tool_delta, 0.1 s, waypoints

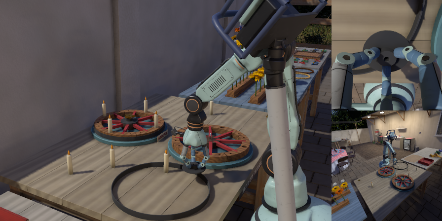R 115 674 1253, 0 100 -1, 86 1 51, 29, tips 0 -22 146, 19 12 146, -20 11 146. Base. Camera 753, 0 34 94, 100 -1 0

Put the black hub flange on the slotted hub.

R557567482499501500486t500512495i486491492m514492493 B500500500
